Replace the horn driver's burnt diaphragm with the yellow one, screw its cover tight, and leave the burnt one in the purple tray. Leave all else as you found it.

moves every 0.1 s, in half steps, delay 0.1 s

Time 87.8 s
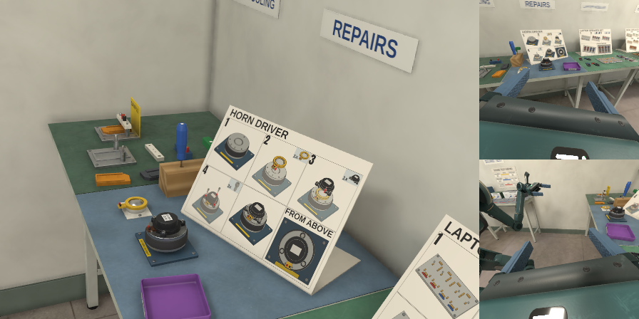C525 R453629352442519579578483561110e449673274 L359628451597507522520523405110e304687397

hold
R500496500 L500496500
R500486500e500486500 L500486500e500486500
R500470500e498470499 L500470500e501470498
R500458500e500458500 L500458500e500458500
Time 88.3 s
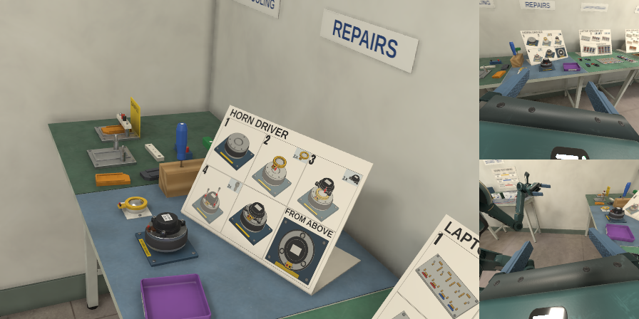C525 R453625352442519579578483561110e449670274 L359624451597507522520523405110e304684397

R500448500e506452502 L500450500e499454508
R500448500e506454502 L500450500e499454508
R500456500e502456501 L500454500e499456504
R500462500e498460499 L500460500e501460498
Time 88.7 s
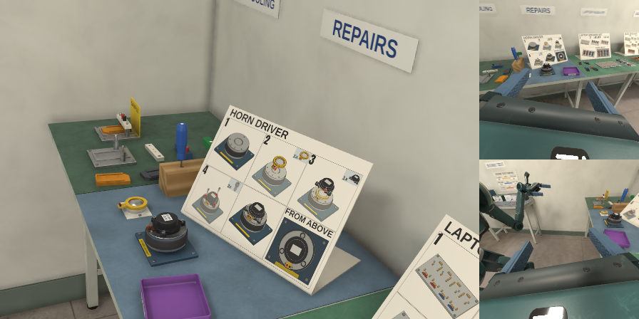C525 R453615352442519579578483561110e450660274 L359614451597507522520523405110e304674399

R500462500e498460499 L500460500e501460498
R500458500e500458500 L500460500e500458500
R500458500e500458500 L500458500e500458500
R500458500e500458500 L500458500e500458500
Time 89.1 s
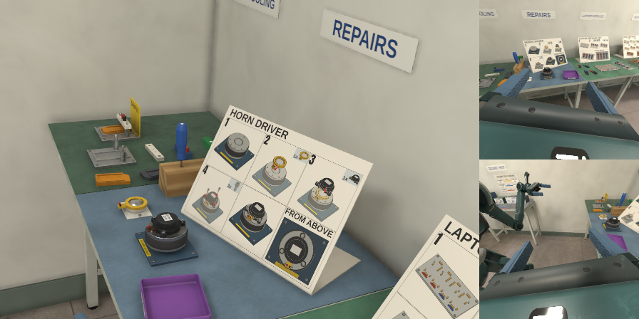C525 R453606352442519579578483561110e450651274 L359605451597507522520523405110e304665398

R500460500e500458500 L500458500e500458500
R500464500e498462499 L500464500e499462496
R500474500e492468497 L500474500e502466488
R500488500 L500488500e501482490
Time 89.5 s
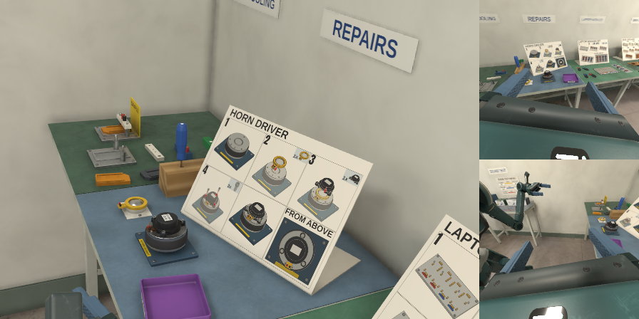C525 R453599352442519579578483561110e449643274 L359597451597507522520523405110e304657397

hold
hold
hold
hold
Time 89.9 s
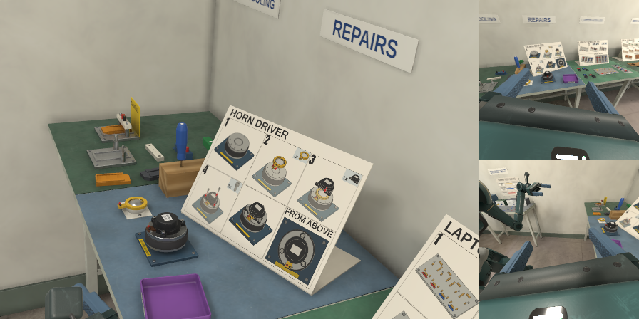C525 R453598352442519579578483561110e449643273 L359597451597507522520523405110e304656397

hold
B501501499
B502503498
B504506497
B507508495
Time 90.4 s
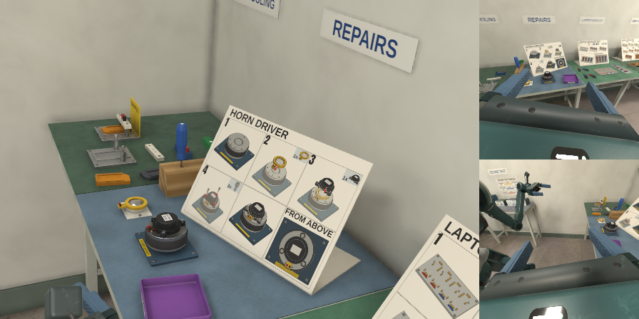C525 R453598353443519580578483560110e448643274 L359597452597507521519523405110e304656399

B509510493
B510513492
B512515491
B514517490
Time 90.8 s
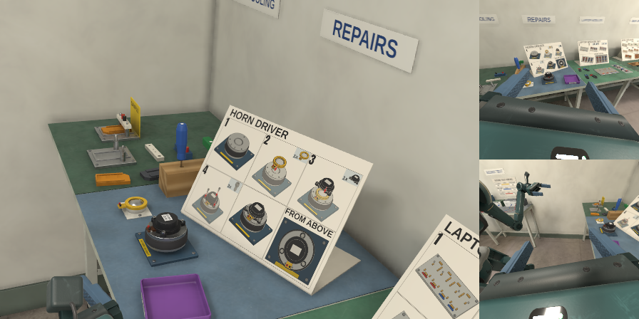C525 R453598357445519581580483558110e446643279 L361597458598506519517523404110e305656406

B516519488
B517522486
B519524485
B521525484
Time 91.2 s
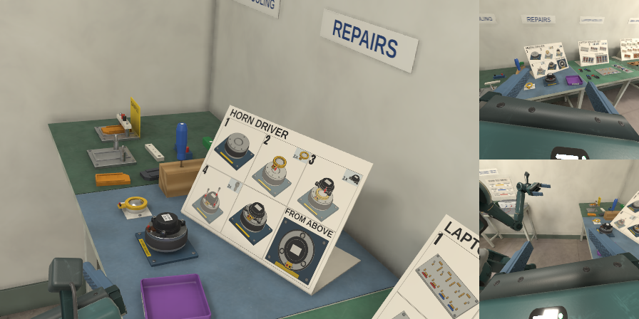C525 R452598364448519583582483555110e442643286 L364597469599507515513523404110e306656419

B523527483
B524529482
B525531481
B526532480
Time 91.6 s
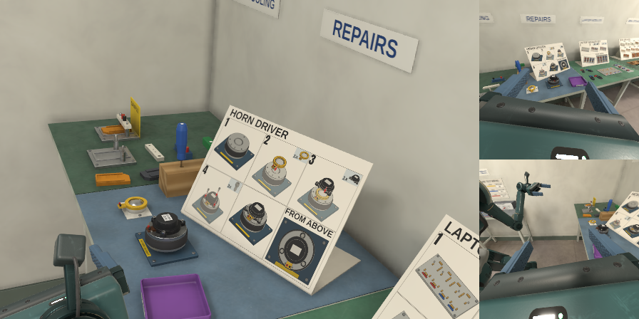C525 R452598374452519586585483551110e438643297 L370597483599507510508523403110e309656437

B527533479
B528534478
B530536477
B531537477
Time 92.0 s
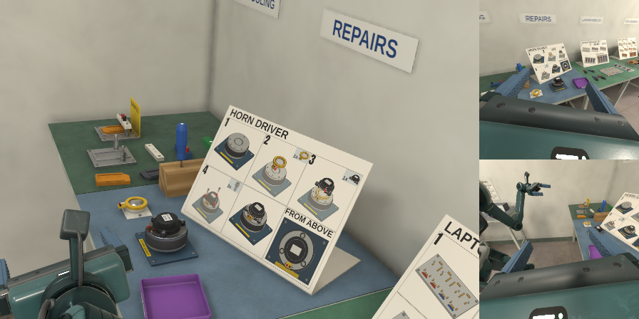C525 R452598384457519588587483546110e435643306 L376597498600507504502523403110e313656452

B531538476
B532539476
B532539475
B533539475
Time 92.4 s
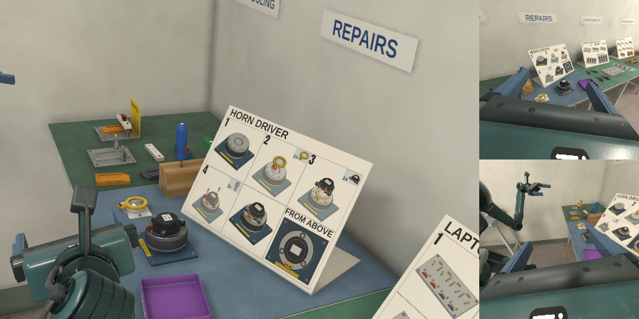C525 R454598399465519592591483539110e429643324 L387597518600507496495523403110e321656480

B533540475
B533540475
B533540475
B533540475
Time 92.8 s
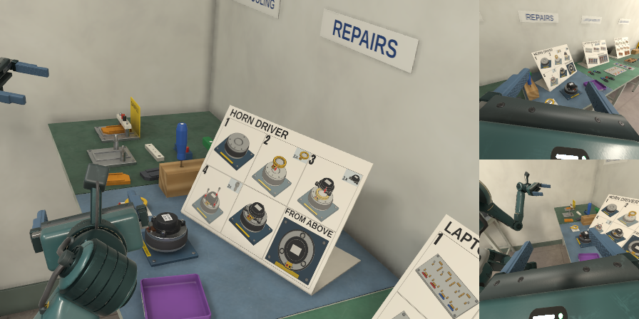C525 R456598412472519594593483532110e426643339 L399597536599507488487523404110e330656503

B533540475
B533539475
B533539475
B532538476
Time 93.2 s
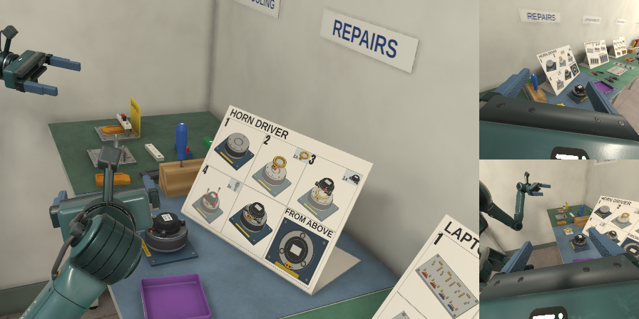C525 R459598425479519596596483524110e424643355 L412597553598507481480523405110e340656526

B531538476
B530537477
B529535478
B528534479
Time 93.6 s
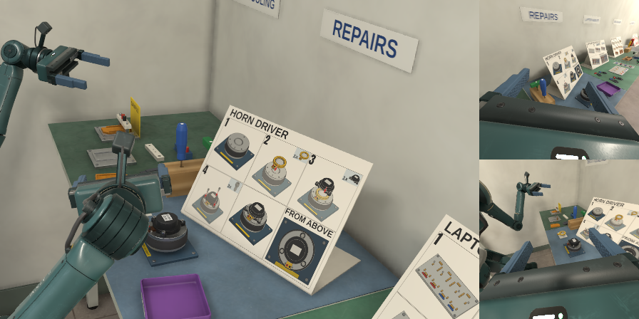C525 R463598437485519597597483518110e423643369 L424597568596507474474523406110e351656546

B527533479
B526531480
B525530481
B523528482
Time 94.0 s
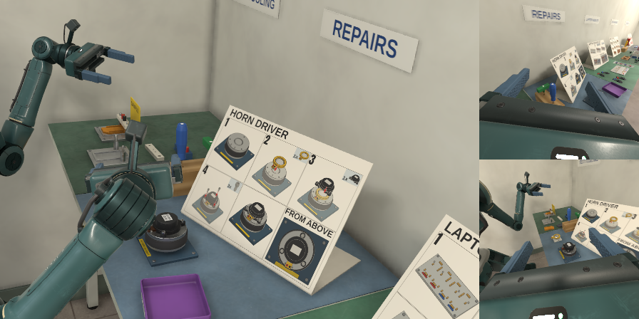C525 R467598447491519598598483512110e423643382 L436597580595507469468523408110e362656562

B521527483
B520525485
B519523486
B517520487
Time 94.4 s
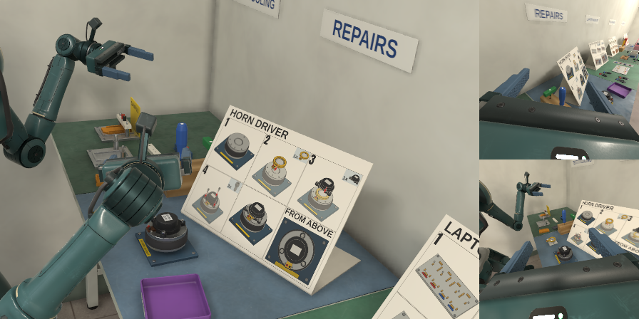C525 R471598455496519598598483507110e423643392 L446597589593507464464523410110e371656575

B515518488
B513516490
B511514492
B509512493
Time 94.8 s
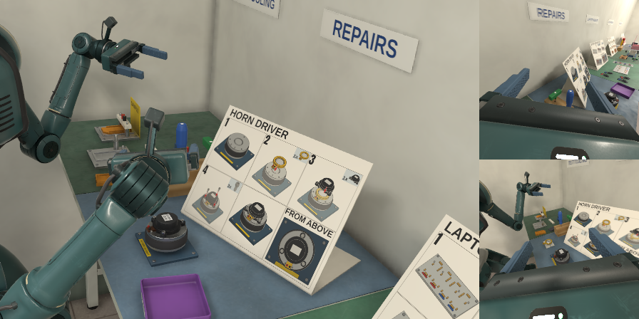C525 R473598460499519598599483504110e424643398 L453597595592507461461523411110e378656583

B508510494
B506507495
B504505497
hold
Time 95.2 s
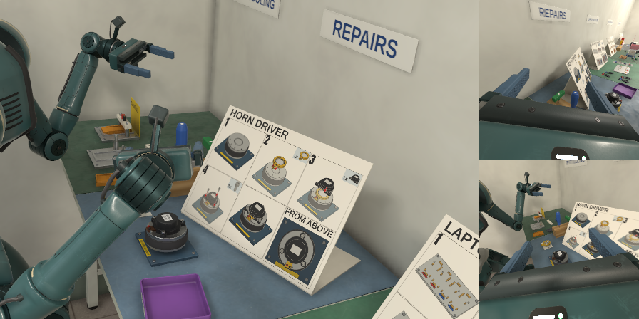C525 R475598462500519598599483503110e424643401 L456597597591507460460523412110e381656586

hold
hold
hold
hold
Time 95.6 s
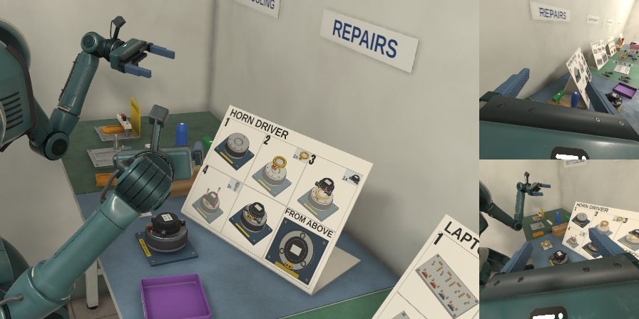C525 R475598462500519598599483503110e425643401 L456597598591507460460523412110e381656587

hold
Le475498517
Le441492541
Le424486554
Le421478557
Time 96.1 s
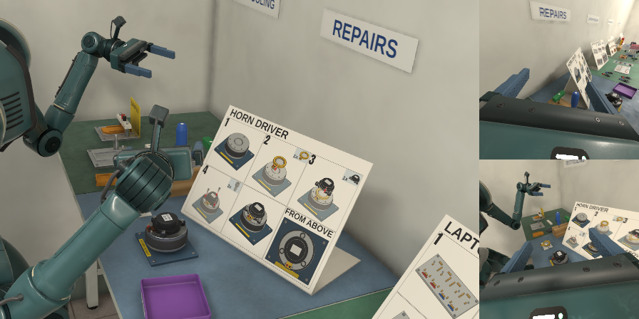C525 R475598462500519598599483503110e424643401 L456597598591507460460523412110e371655594

Le421468557
Le424460554
L500498500e429454551
Le434448549
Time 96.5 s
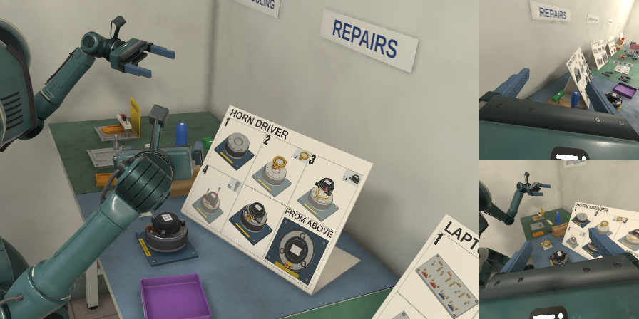C525 R475598462500519598599483503110e424643401 L456597598591507460460523411110e354646606

Le439444546
Le442438543
L501500498e456446533
Le479472516
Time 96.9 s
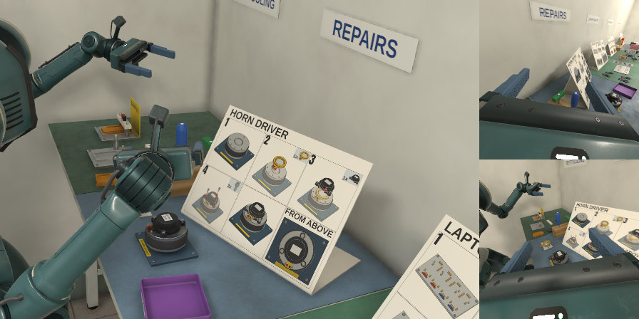C525 R475598462500519598599483503110e424643401 L456597598592507460460523411110e343634615

hold
hold
R501500498500502500475 L503500499503502499484
R506506496496508505500 L515498493519510494500
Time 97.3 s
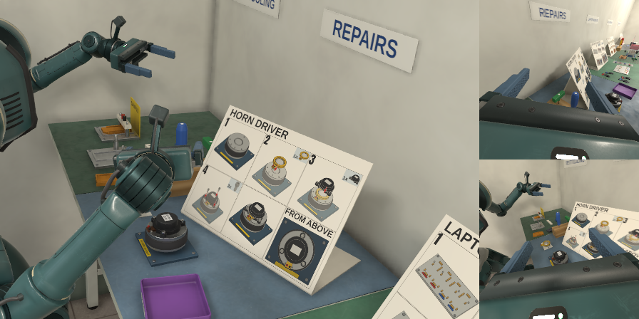C525 R475598462500519598599483503110e424643401 L456597598591507460460523411109e342633615

R513512492490516509500 L532496488536518487500
R519516488486524514500 L545494482551524482500
R521518484486528516500 L552494480559530478500
R521518482484530516500 L551494482563532478500
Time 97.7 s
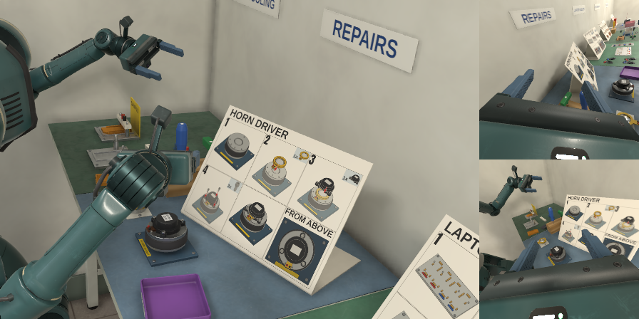C525 R478601460512526596599491490085e422642398 L464596594586511450452552429094e350630619

R521518484483530517500 L546496482562530480500
R519520483483530517500 L544498484562530480500
R517520483486530516500 L543500486563530478500
R516520484486528516500 L541502485561532477500
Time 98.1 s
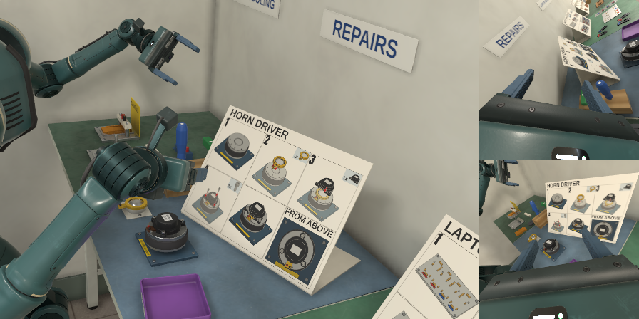C525 R482605456530542586594502466085e418637391 L475596590574526438453586479094e372623623

R516520484484528516500 L541502485559532476500
R514520484484530516500 L546502484555536475500
R512522483483530517500 L548504483552542474500
R512522483483530517500e502476482 L544508484550546471500
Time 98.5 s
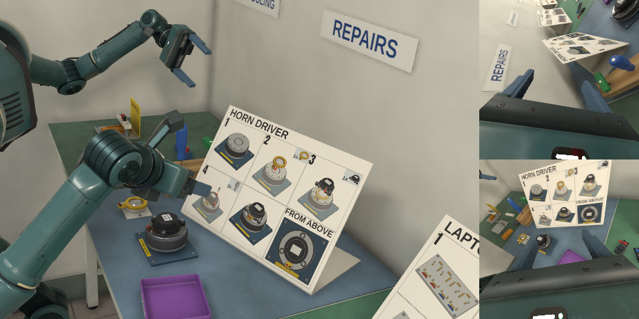C525 R485610453541556572584509446085e417632386 L485596587562540433471592527094e390618620

R510522482483530517500 L537510485550546471500
R508520484486528516500 L529512489550544473500
R508522484486528516500 L524514492550544473500
R508522484484530516500 L519518494550546471500
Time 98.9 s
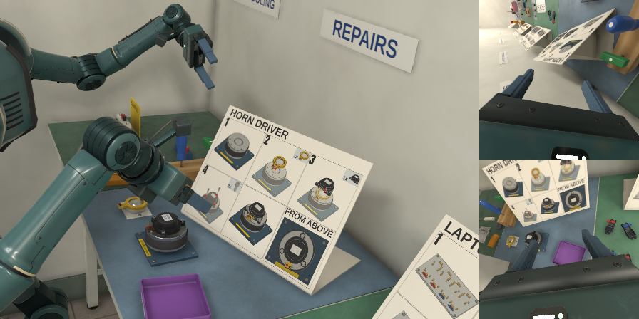C525 R487615449547569556569511428085e418626382 L492599584548554431505577564094e403612616

R505522485483530517500 L518520496550546471500
R503522484483530517500 L514520496546548472500
R503524484486530516500 L512520496543550475500
R502534482486528516500 L510520497540554476500
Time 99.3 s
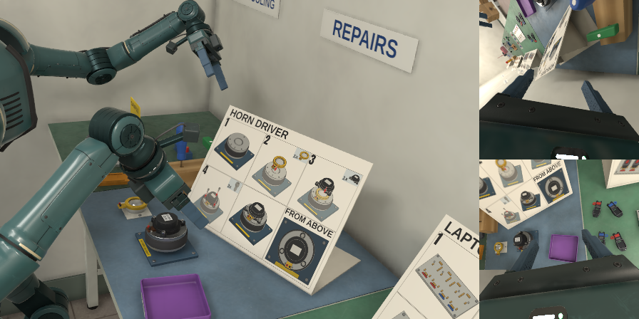C525 R488619447548579538552509415085e421619380 L495602583539566436540551576094e409607613

R501546479483528517500 L507520498538558477500
R497556480483530517500 L504522499535560478500
R491562482484530516500 L502524501536560477500
R483566488486528516500 L499526502538560477500
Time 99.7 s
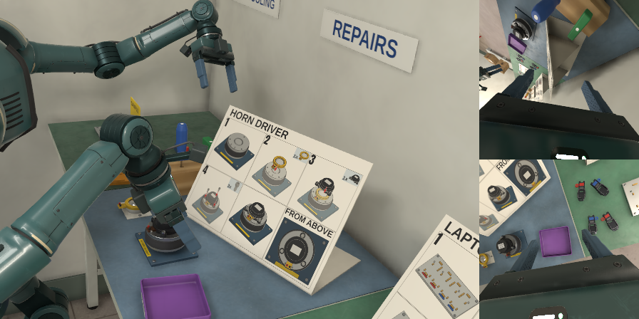C525 R488631442542589516529503404085e424617381 L496608583523579444580517557094e417600607

R476566489486528516500 L499526504538560477500
R475558493486524514500e506506506 L499524504535560478500
R478546496490518511500e508496503 L496524505535560478500
R486524497494510506500e504494499 L492524504531562483500
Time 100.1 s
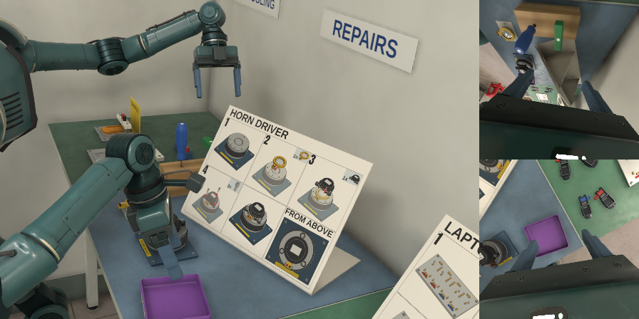C525 R483644441534594500511496401085e425619382 L495613584515590458598492517094e420597605

Re502496501 L490526503529566489500
R500500500 L490526503526568492500e509480493
L489526502525568494500e505476498
L488524504525568494500e503482499
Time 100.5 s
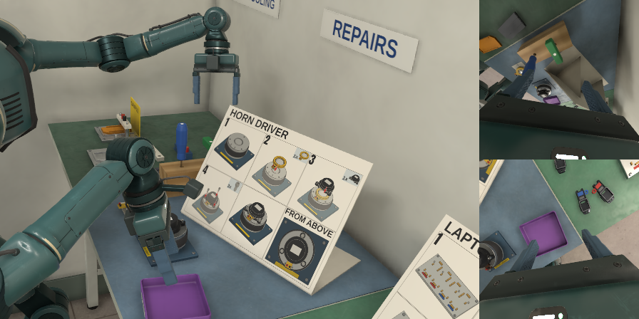C525 R482644441533594499510495401085e426618382 L493619584503596473593487466094e421593604

L488524504526568492500e496486505
L489526507526568492500e498492506
L489526507525566494500e494500506
L492532506521558495500e493508508
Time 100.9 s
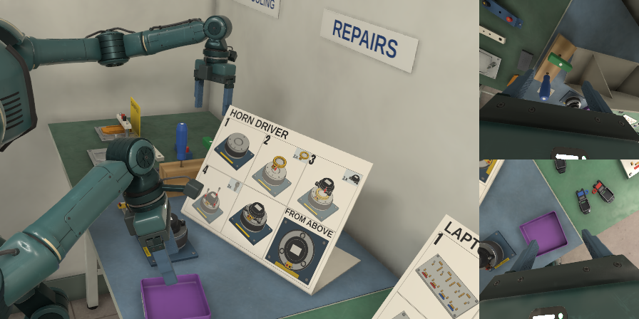C525 R482644441533594499510495401085e426618382 L491624586499600492564494423094e421592604

L492538504517546495500
L495544502510526497500
L497540501
L498524499
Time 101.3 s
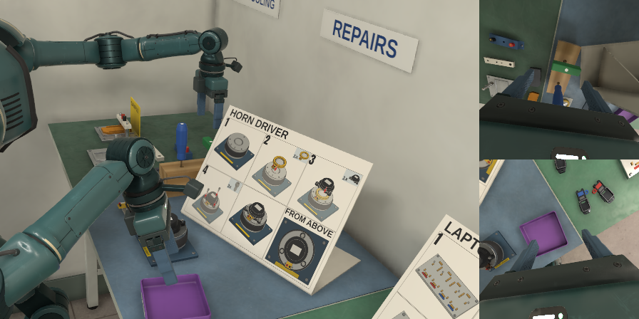C525 R482644441533594499510495401085e426618382 L490633586501600500545499411094e419595606

L498508499
L500500500
hold
hold
L506516494500502500500
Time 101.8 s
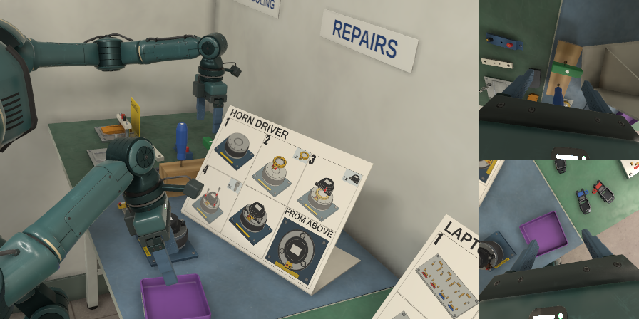C525 R482644441533594499510495401085e426618382 L490634586501600500546499411094e419596606

L510534489499504497500
L513546488499504497500
L512548489499504497500
L507546492499502497500
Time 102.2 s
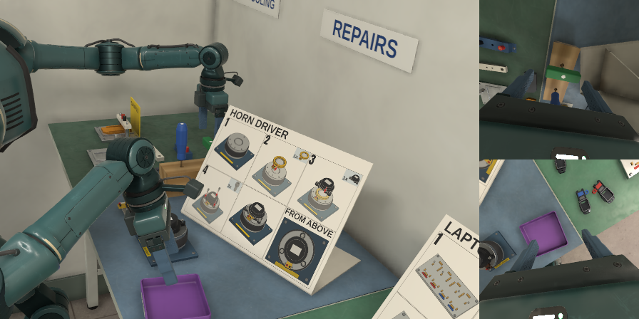C525 R482644441533594499510495401085e426618382 L492642584502600499543498410094e419600605

L503542497
L503534499
L501526498
L500514500
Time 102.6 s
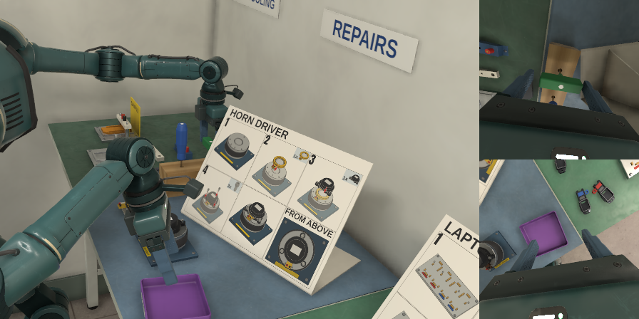C525 R482644441533594499510495401085e426618382 L493650583503600498543497410094e419604604

hold
L500500500
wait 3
L503502499
L503502499499500502500
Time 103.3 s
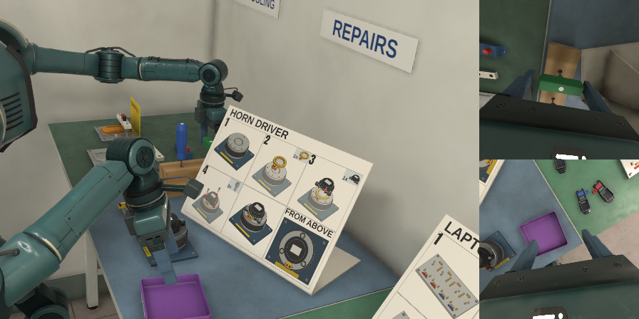C525 R482644441533594499510495401085e426618382 L493651583503600498543497410094e419604604

hold
hold
hold
L500500500500500500460
L500500500500500500460
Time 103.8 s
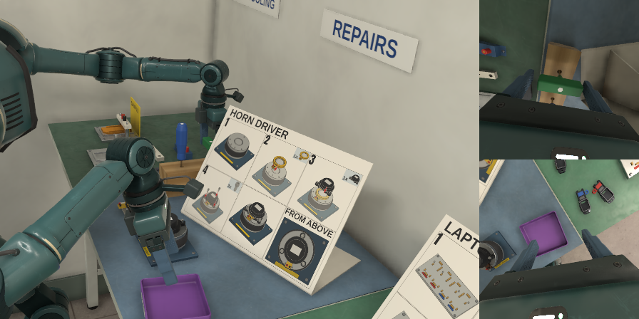C525 R482644441533594499510495401085e426618382 L493651583502600498543498410094e419604604

L500500500500500500460
L500500500500500500460
L500500500500500500490
L500500500500500500490
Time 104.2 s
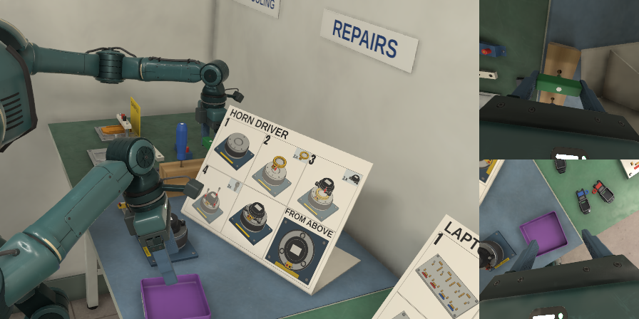C525 R482644441533594499510495401085e426618382 L493651583502600498543498410076e419604604

L500500500500500500490
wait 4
L500480500
L500458500
L499438502
L497432501
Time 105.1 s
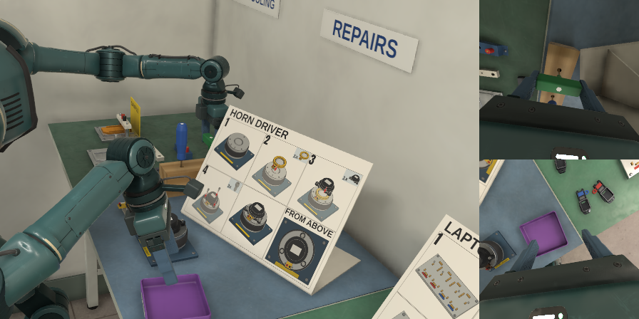C525 R482644441533594499510495401085e426618382 L493645583502600498543497410076e420601604

L497438501
L500454500
L500474500
hold
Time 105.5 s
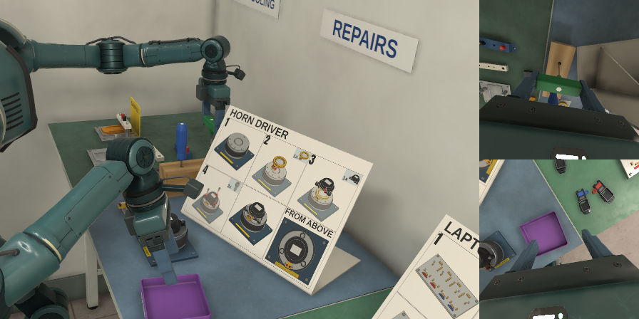C525 R482644441533594499510495401085e426618382 L493634583502600498543497410076e421596604

hold
hold
hold
L500480500500508500500
L499460497500516500500
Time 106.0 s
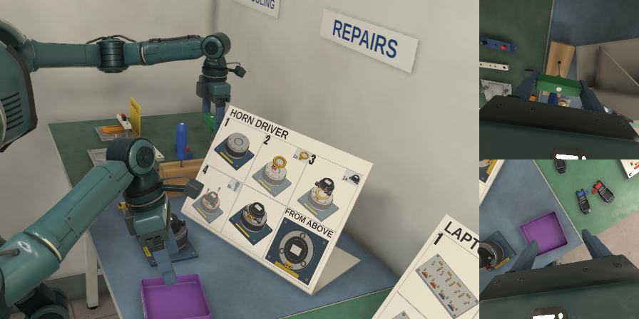C525 R482644441533594499510495401085e426618382 L493632583502600498541498409076e421595604

L496448486500526500500e503470497
L489452471501534498500e501462503
L479470444501536498500e499472504
L470490422500536500500e502482501
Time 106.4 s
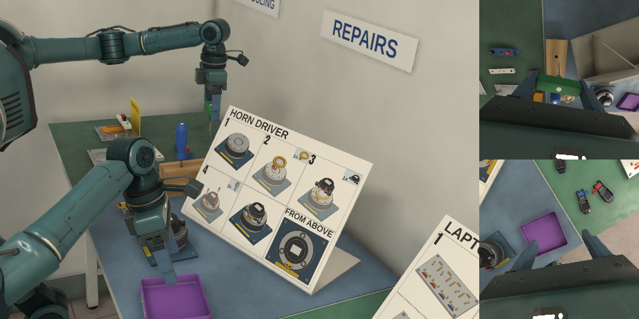C525 R483644441533594499510495401085e426618382 L491623579503600498523498403076e421590604

Re499498497 L466498410500536500500e505484493
L467498406500536500500e508492488
L469500407500536500500e519500477
L472500405500536500500e520502473
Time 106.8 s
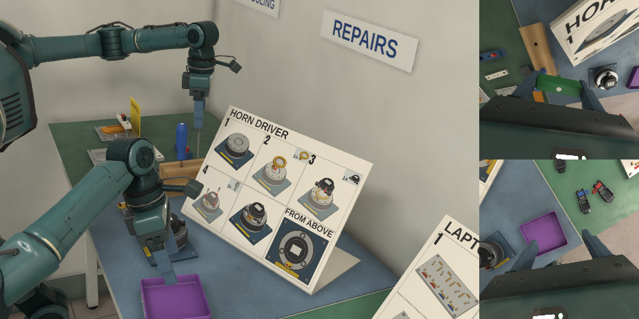C525 R482644441533594499510495401085e426618382 L483623557502600498493499400076e423587601

L478500405500536500500e526488462
L485500404502536501500e529474453
L495498401502538501500e533480442
L499498400500536500500e533488435
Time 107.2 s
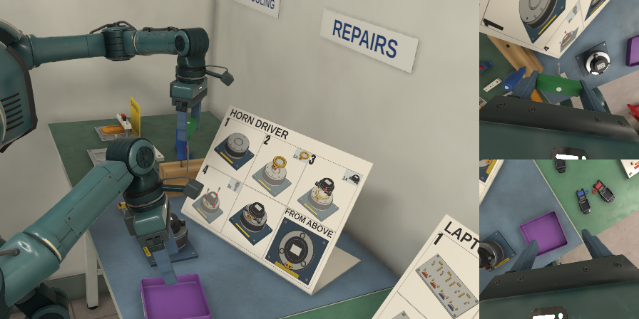C525 R482644441533594499510495401085e426618382 L480623536501600499466500406076e429584591

L503500401499536502500
L505500402501536503500
L504502404502536501500
L503508412500534500500
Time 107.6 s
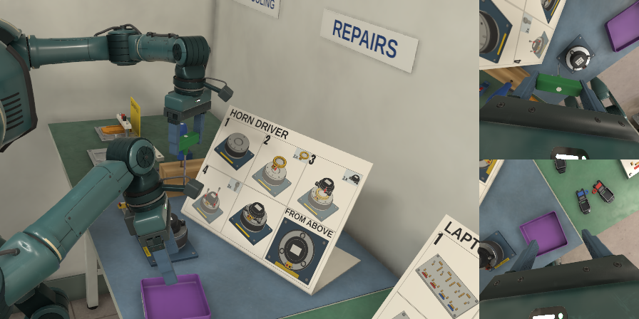C525 R482644441533594499510495401085e426618382 L480623515500600500442500419076e436583574

L502524446500528500500
L502536477500520500500
L501536496498512499500
L500528500
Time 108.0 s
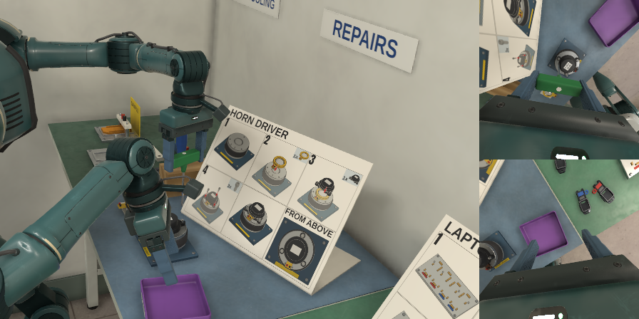C525 R482644441533594499510495401085e426618382 L481629508500600500429500429076e437586568

L499514502
hold
L500500500
hold
L500500500
hold
